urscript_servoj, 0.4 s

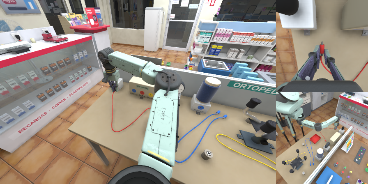R joints 22 104 -87 81 -80 95 -101, 788 183 80, 6 -3 -100, -34 -94 1, 12. Torso joints 579. Base. Camera 241 3 518, 76 3 -64, 3 -100 0
servoj([0.3901, 1.8146, -1.5218, 1.4121, -1.4038, 1.6539, -1.7671])
rq_move(229)
set_torso([0.579])
set_base([0.000, 0.000, 0.0000])

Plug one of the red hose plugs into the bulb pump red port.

servoj([0.2017, 1.7658, -1.5817, 1.1596, -1.4614, 1.6137, -1.8587])
rq_move(255)
